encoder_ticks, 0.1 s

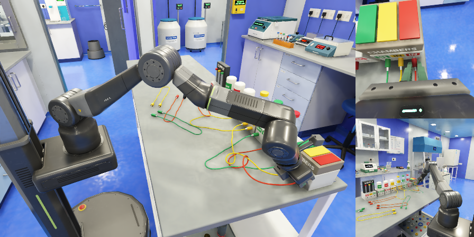R joints 45 70 31 24 53 -44, 652 -577 38, 55 -10 -83, -18 -98 -1, 13. Torso joints 469. Base. Camera 126 -812 547, 37 77 -53, 90 -44 -2
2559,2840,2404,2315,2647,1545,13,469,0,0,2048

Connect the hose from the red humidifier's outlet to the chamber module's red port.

2555,2853,2380,2327,2637,1551,0,469,0,0,2048
